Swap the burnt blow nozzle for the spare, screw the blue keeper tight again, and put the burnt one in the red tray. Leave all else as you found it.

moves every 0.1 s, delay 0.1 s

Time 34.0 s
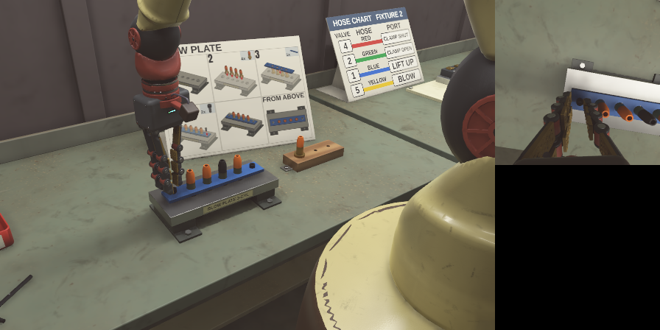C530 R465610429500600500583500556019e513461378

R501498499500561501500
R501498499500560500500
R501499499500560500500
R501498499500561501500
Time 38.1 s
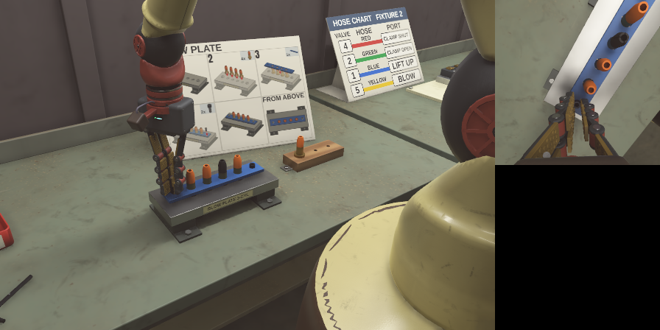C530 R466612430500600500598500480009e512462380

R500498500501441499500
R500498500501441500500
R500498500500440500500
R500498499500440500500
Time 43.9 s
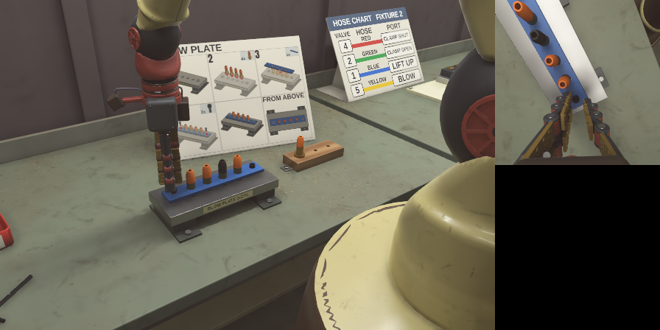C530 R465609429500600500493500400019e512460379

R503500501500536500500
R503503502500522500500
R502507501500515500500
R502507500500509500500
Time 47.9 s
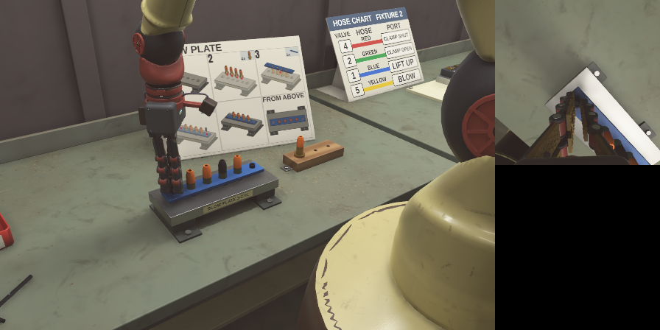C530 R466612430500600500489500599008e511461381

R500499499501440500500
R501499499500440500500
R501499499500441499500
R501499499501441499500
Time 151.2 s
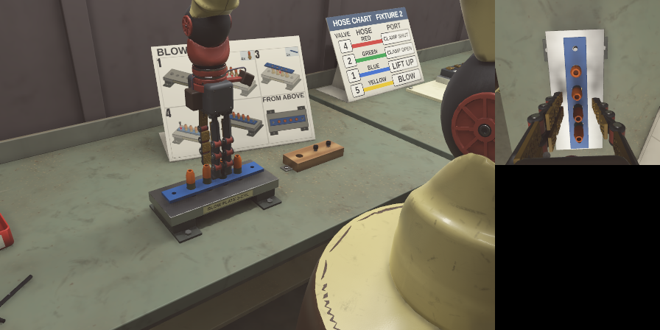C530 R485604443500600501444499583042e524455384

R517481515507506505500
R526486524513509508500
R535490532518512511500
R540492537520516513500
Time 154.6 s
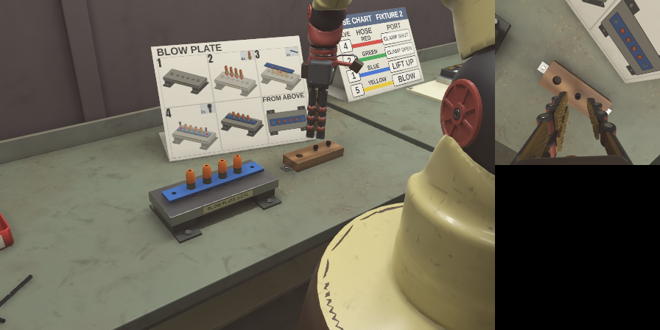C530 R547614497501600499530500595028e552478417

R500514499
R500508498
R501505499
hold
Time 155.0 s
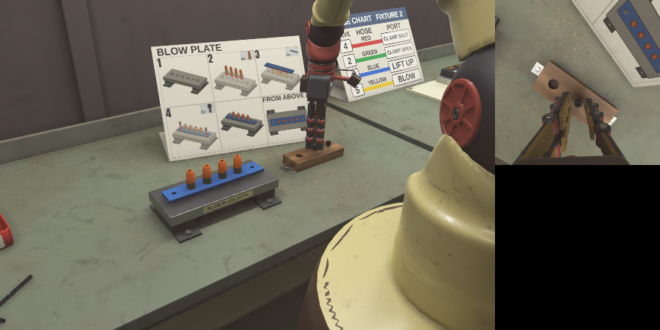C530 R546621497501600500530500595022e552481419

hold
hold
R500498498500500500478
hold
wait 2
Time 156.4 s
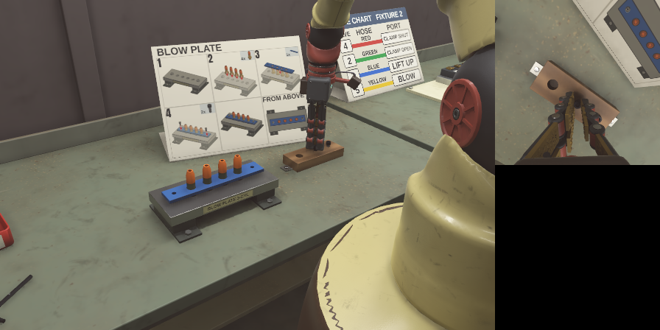C530 R547621497501600500530500595010e552481419

R500491499
R500483498501501501500
R498474497504501501500
R496470494508501501500
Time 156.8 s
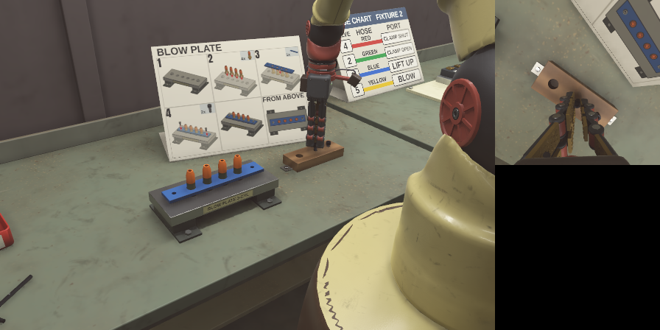C530 R546618497500600501531499595008e553477416

R488467488518500503500
R481466480526501505500
R472467470524502505500
R465471462515502505500
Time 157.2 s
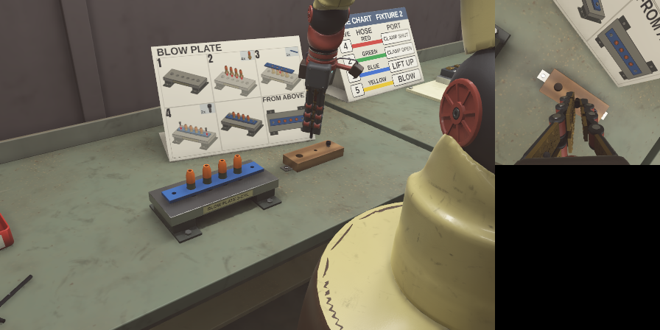C530 R541605492497596528532475591008e551460398

R460479460506502505500
R459484460499502505500
R460489458492501503500
R460491457487501501500
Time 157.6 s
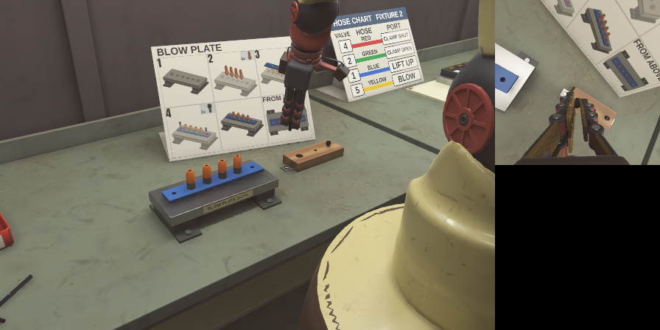C530 R524597476492593536537469588008e545452385

R464495459480502497500
R468497464475502494500
R476500472478501494500
R482501479485500496500
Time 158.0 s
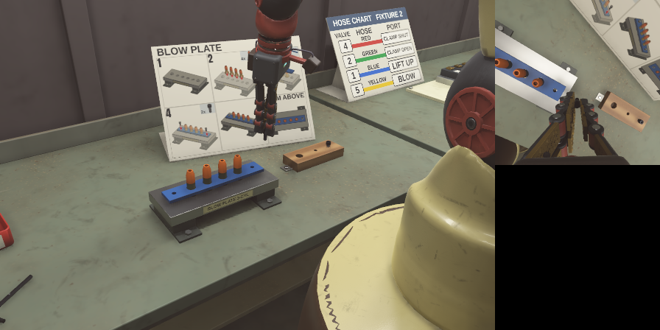C530 R510596461497600510538492592008e537452387

R489501485493500498500
R494500490
R498499494499500500500
hold
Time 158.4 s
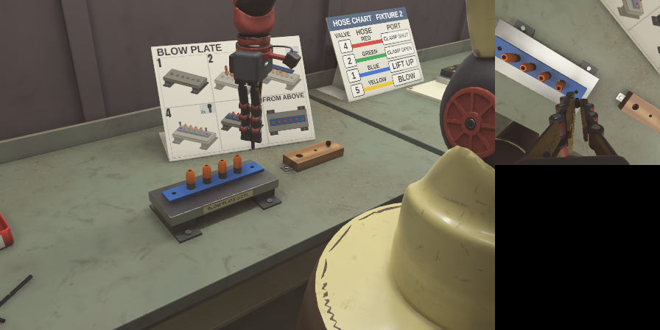C530 R505597456500600501538499592008e534453387

hold
hold
hold
hold
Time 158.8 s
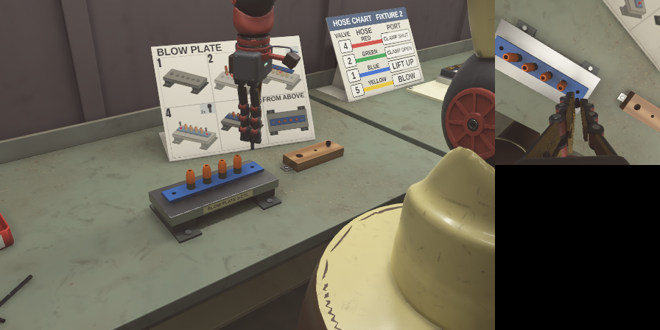C530 R505597457500600500538500592008e534453388

R500505498
R500513499
R500519499
R500518500
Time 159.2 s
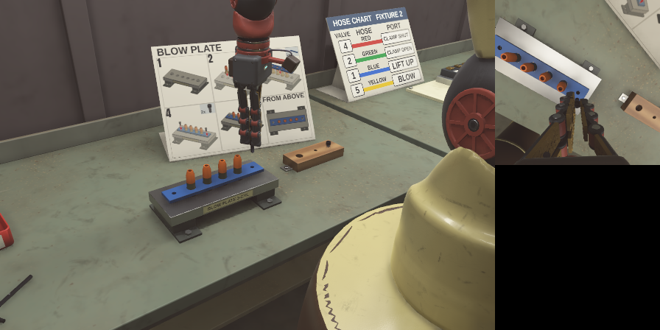C530 R505601456500600500538500592008e533456390

R500514499
R500510498
R501506498
R501505498
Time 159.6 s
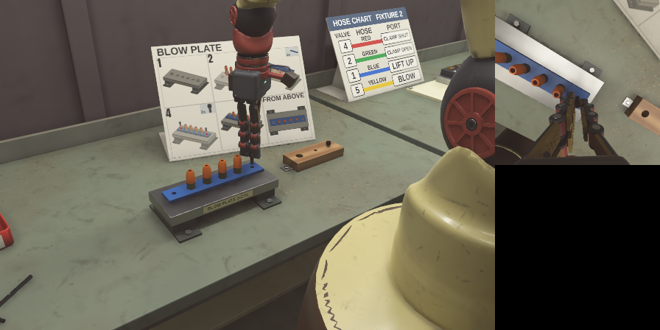C530 R505607457500600500538500592008e532459393

R500504499
R500504499
hold
hold
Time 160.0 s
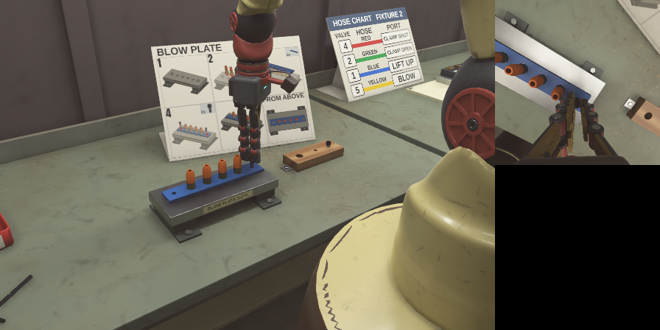C530 R505609457500600500538500592008e532460394

hold
hold
R501499499
R501500499
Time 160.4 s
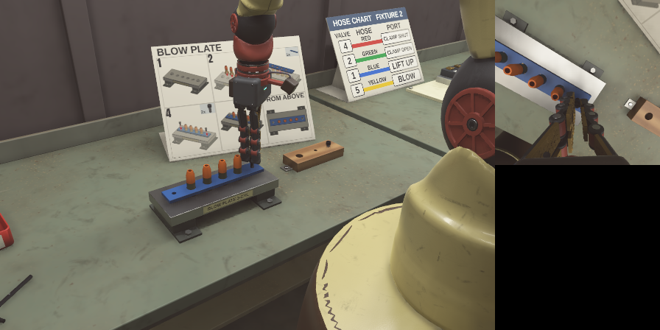C530 R505609457500600500538500592008e532460394

R501503499
R500504499
R500503499
hold
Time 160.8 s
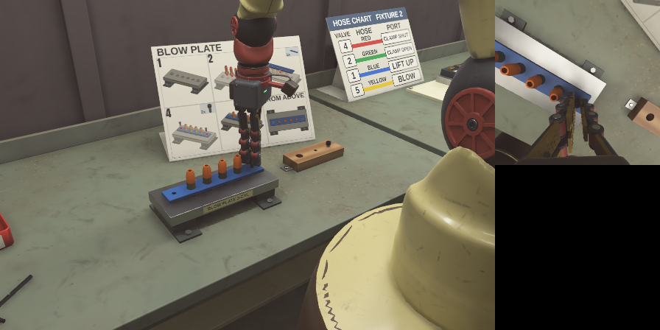C530 R505611457500600500538500592008e531461395

hold
hold
R500500498
R500502497500504500500
R500502497500523500500
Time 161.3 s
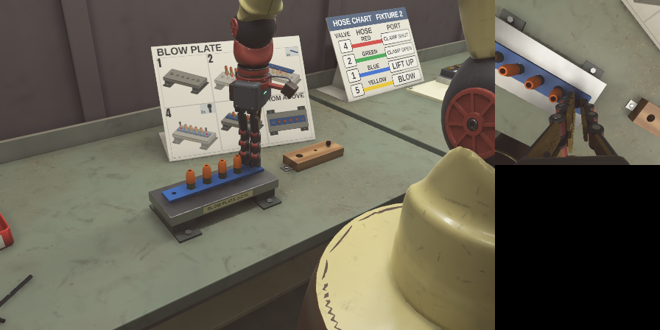C530 R505612457500600500539500592008e531461395

R500501497500544500500
R500501497500556500500
R500501497500559500500
R500501497500559500500
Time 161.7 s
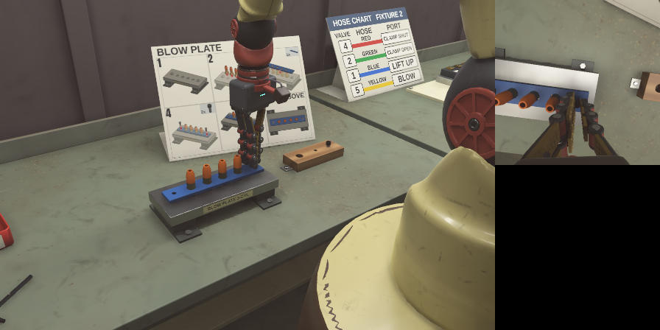C530 R505612457500600500584500554008e531461395

R500501497500559501500
R500501497500559501500
R500501497500559501500
R499501497500559501500
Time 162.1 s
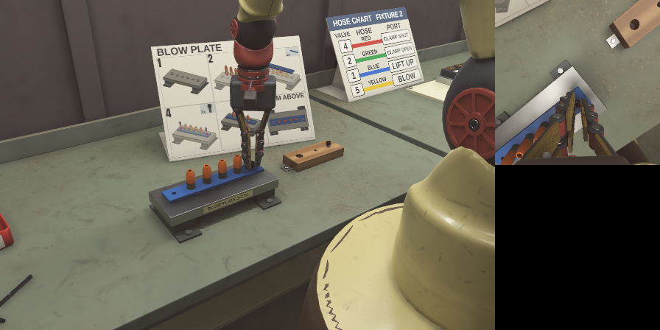C530 R505612457500600500597500475008e531461395

R499501498500559501500
R499501498500559501500
R499501498500559501500
R499501498500559501500
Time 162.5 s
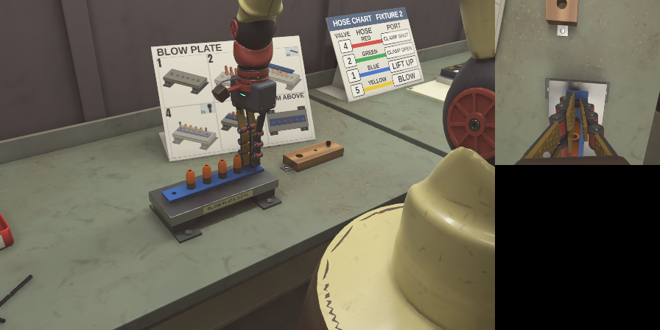C530 R505612456500600500548500412008e531461395

R499501498500559501500
R499501498501559501500
R499501498501559500500
R499501498500559501500
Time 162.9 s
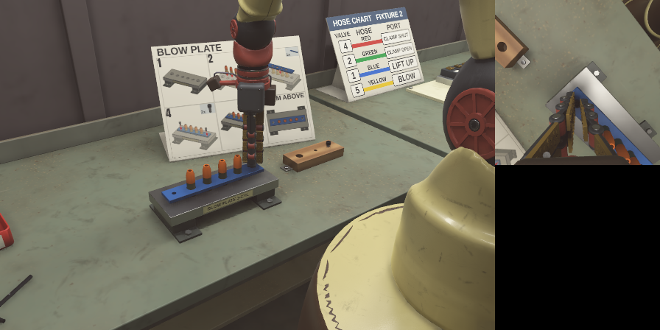C530 R505612456500600500468500405008e531461395

R500501498500555501500
R500501498500536501500
R500501498500515500500
hold
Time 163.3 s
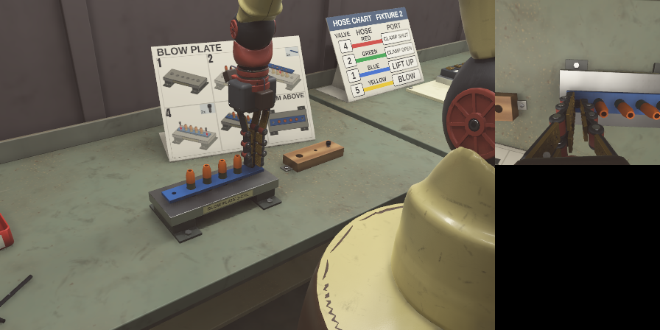C530 R505612456500600500419500441008e531461395

hold
R500501498500500500514
R500501498500500500511
hold
hold
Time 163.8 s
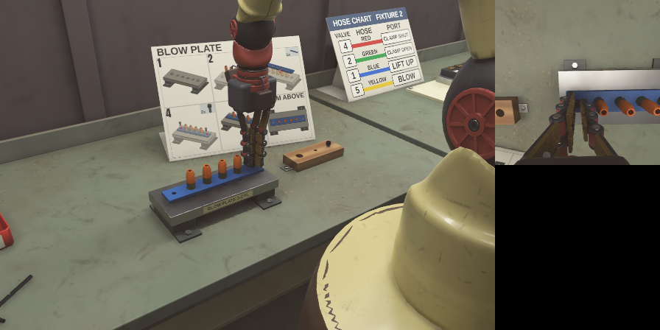C530 R505612456500600500418500442010e531461395

hold
hold
R501497498500496500500
R501492498500476500500
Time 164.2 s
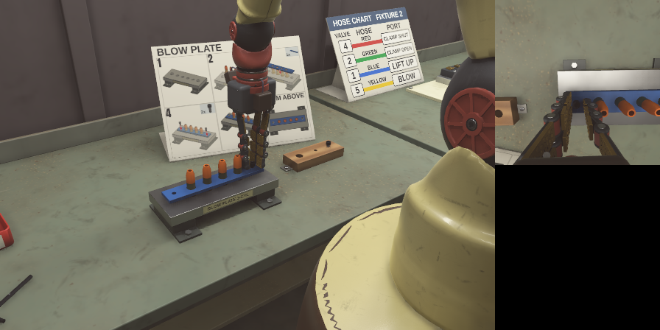C530 R505613456500600500419500442019e531462395

R501487499500454500500
R502488500500441500500
R504493501500439500500
R504497500500439500500
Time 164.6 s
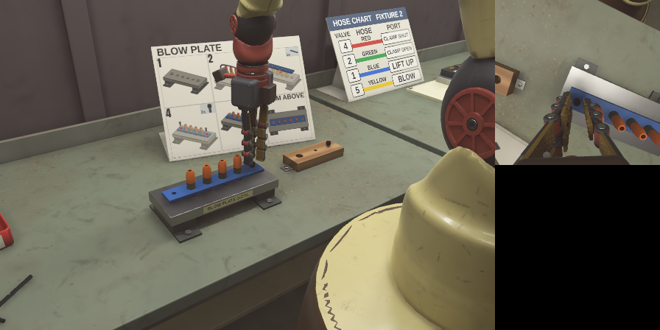C530 R505609456500600500469500405019e532460394

R502498500500439500500
R500498499500439500500
R500498499500439499500
R501498498500439499500
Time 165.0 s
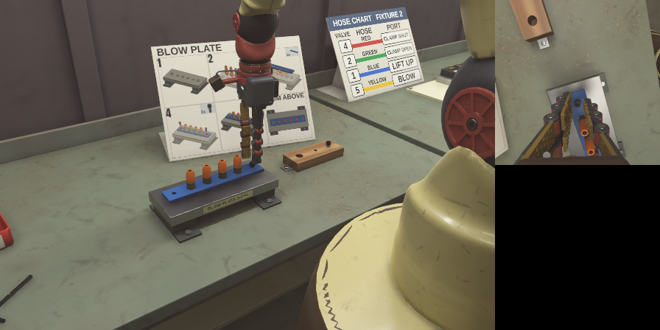C530 R506609457500600500552500415019e532459394

R501498498500439500500
R501498499500439500500
R501498500500439500500
R500499499500439500500
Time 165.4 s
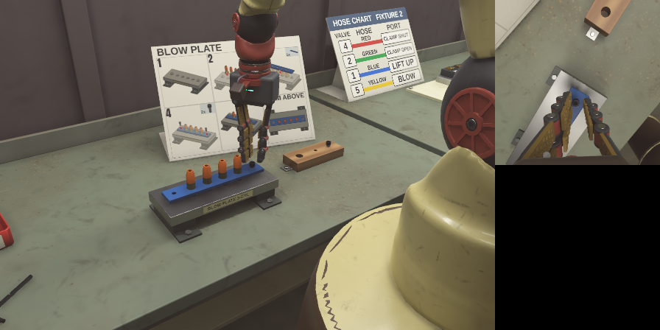C530 R506609457500600500599500484019e532459394

R500499499500439500500
R500498499500439500500
R500498499501439500500
R500498499501439500500
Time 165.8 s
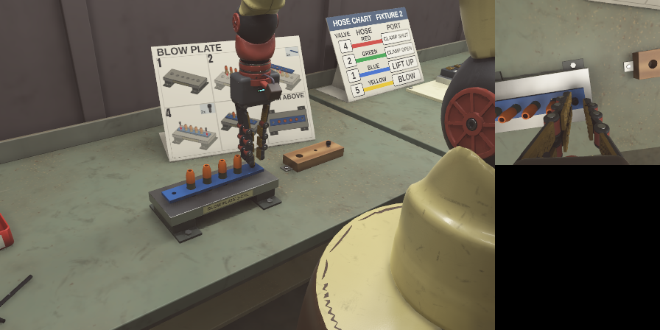C530 R506609457500600500577500564019e532459394

R500498498500439499500
R500498498500439499500
R500499499500439500500
R500498499500439500500
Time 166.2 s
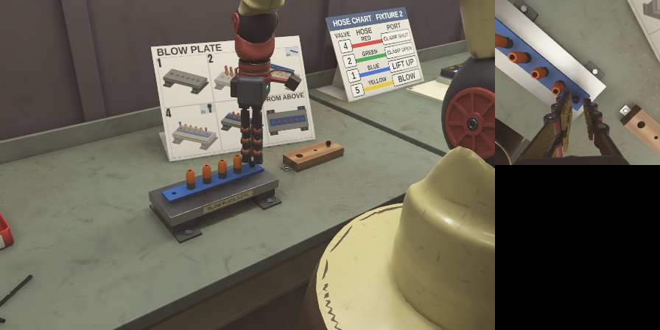C530 R506609457500600500501500600019e532459394

R500498499500439500500
R500498498501439500500
R500499498501439500500
R498499497500439500500
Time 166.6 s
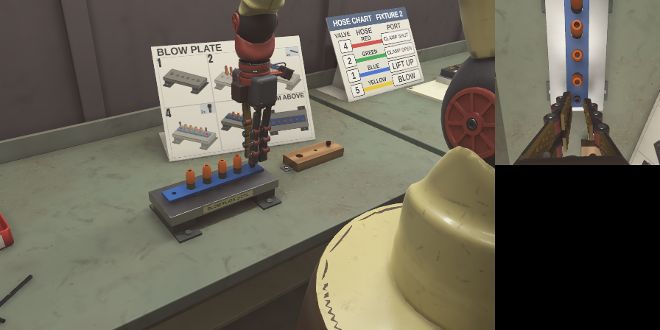C530 R506609457500600500425500566019e532459394

R497501496500441499500
R498505496500448500500
R499507497500459500500
R500505498500476500500
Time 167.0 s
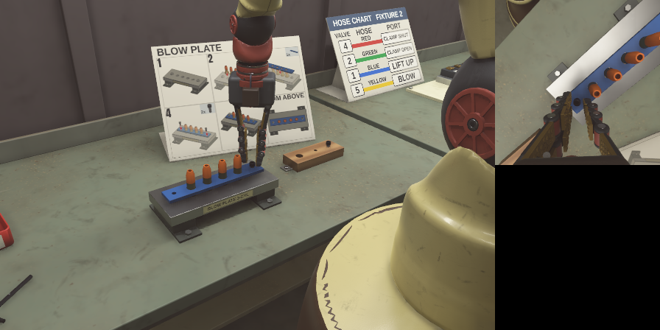C530 R505611456500600499400500495019e531461395

hold
hold
hold
R501498499501500500481
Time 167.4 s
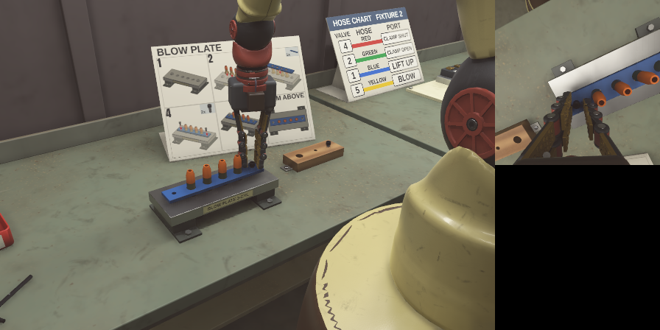C530 R505612456500600500402500481019e531461395

hold
hold
Re495499509
hold
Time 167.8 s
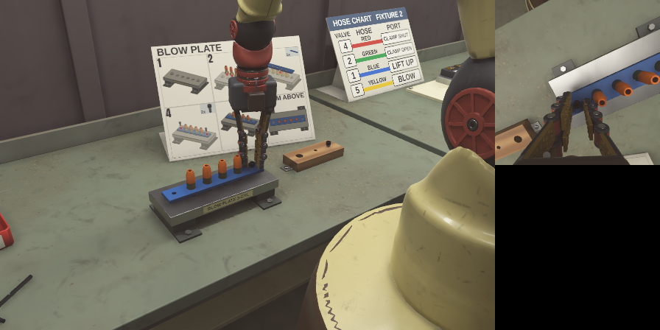C530 R505612456500600500402500481017e531461395

hold
hold
hold
hold
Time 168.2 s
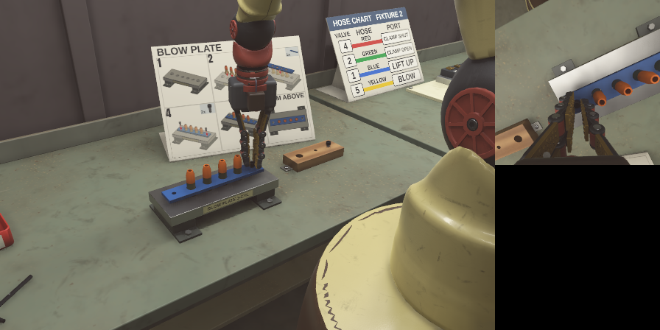C530 R505612456500600500402500481010e531460396

hold
R500499498500513500500
R500499498500535501500
R500499498500552501500
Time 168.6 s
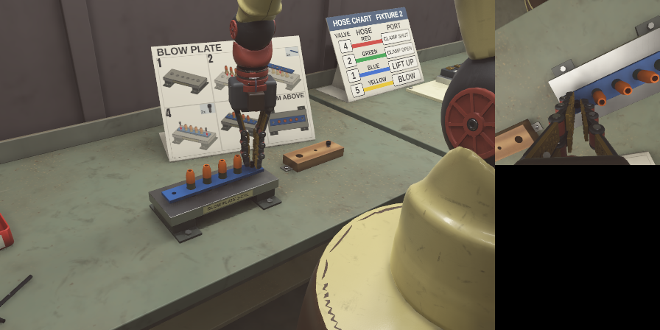C530 R505612456500600500400500493009e531460396

R500499498500558501500
R500499498499559500500
R500499498499560500500
R501499498500560501500
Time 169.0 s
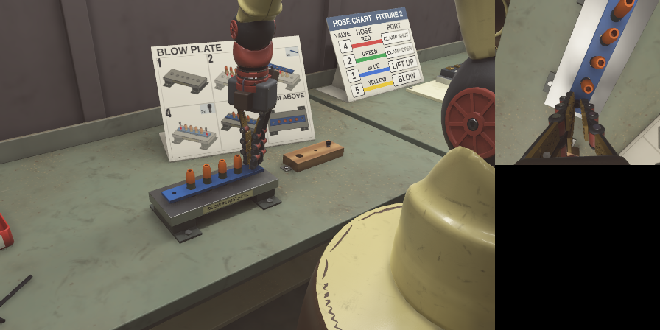C530 R505612457500600500426500567009e531460396

R501499498500559501500
R501499498500559501500
R500499498499560500500e496502505
R500499497499560500500
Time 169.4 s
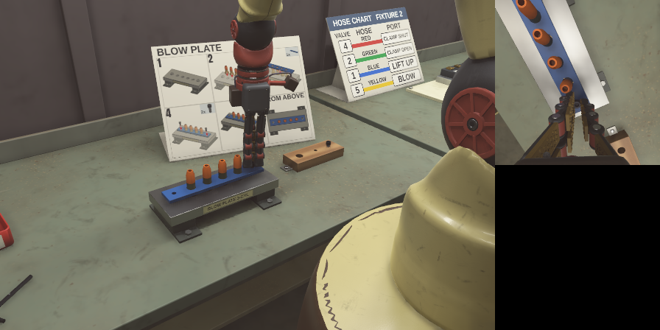C530 R505612457500600501501499600009e531460396

R500499497500559501500
R500499497500559501500
R500499497500559501500
R500499497500559501500
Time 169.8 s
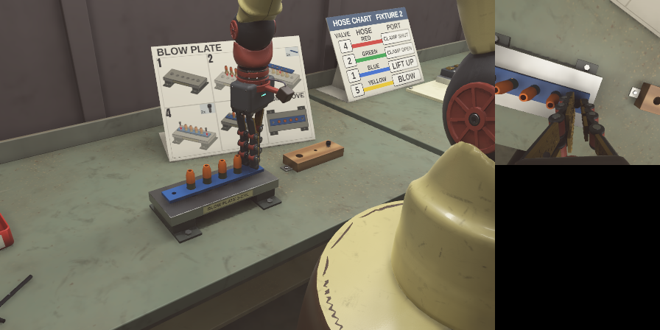C530 R505612457500600500575499566009e531460396

R500499497500559501500
R500499497500560501500
R500499497500560501500
R499499497500559501500
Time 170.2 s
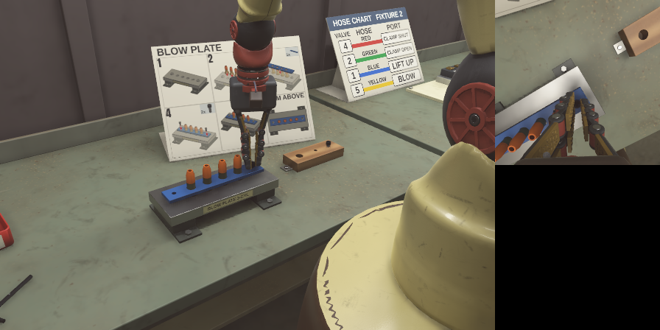C530 R506612457501600500599499489009e530460396

R499499497500559501500
R499499498500559501500
R499499498500560502500
R499499498500560501500
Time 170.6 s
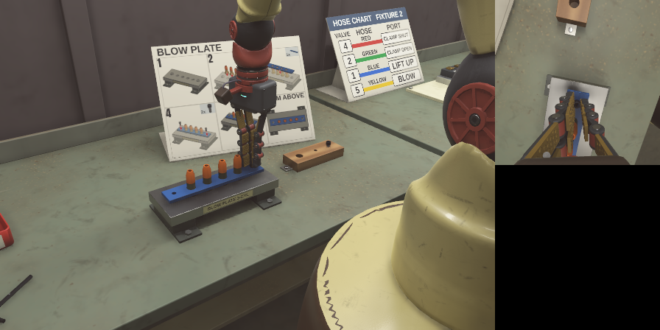C530 R505612456501600500559499419009e530460396

R499499498500559501500
R499499498501559501500
R499499498501559501500
R499499498500560501500
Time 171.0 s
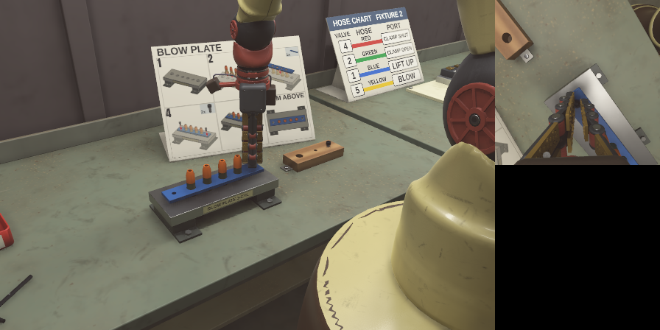C530 R505612456500600500479500402009e531460396

R499499498500560501500
R500499498500547500500
R500499498500524500500
R500499498500507500500
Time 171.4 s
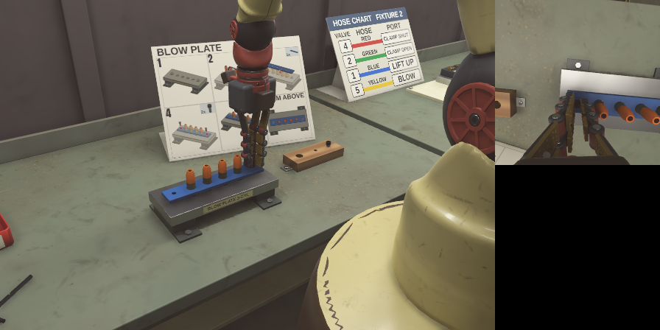C530 R505612456500600500420500441009e531460396

hold
hold
R500499498500500500514
R500499498500500500510
hold
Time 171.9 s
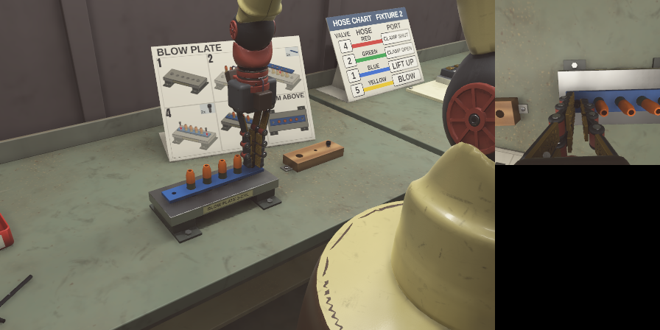C530 R505612456500600500418500443009e530460396

hold
hold
hold
hold
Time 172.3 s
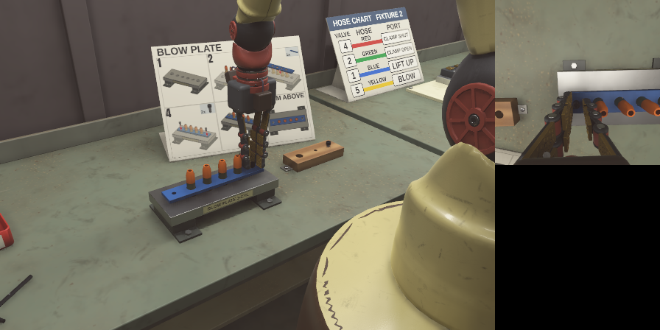C530 R505613456500600500418500443019e530460396

hold
R501495499500487500500
R501490499500463500500
R501489499500445500500
